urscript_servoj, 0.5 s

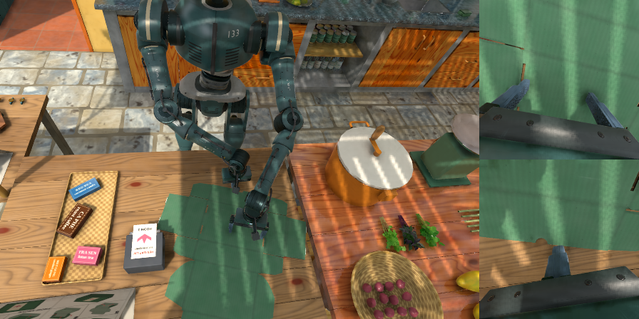R joints 56 -12 -87 52 60 -79 56, 412 119 13, -6 1 -100, 18 -98 -2, 0. L joints 63 13 -80 37 68 -64 17, 614 168 16, 14 -2 -99, -16 -99 0, 110. Torso joints 486. Base. Camera 991 22 1023, -57 10 -81, 0 99 12
servoj([0.9715, -0.2122, -1.5179, 0.9089, 1.0542, -1.3750, 0.9700]) # right
rq_move(255) # right
servoj([1.0955, 0.2182, -1.3965, 0.6468, 1.1903, -1.1115, 0.3022]) # left
rq_move(0) # left
set_torso([0.486])
set_base([0.000, 0.000, 0.0000])

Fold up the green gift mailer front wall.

servoj([0.9960, -0.2032, -1.5013, 0.9326, 1.0550, -1.3986, 0.9760]) # right
servoj([1.0787, 0.2137, -1.3971, 0.6356, 1.1954, -1.1003, 0.2918]) # left
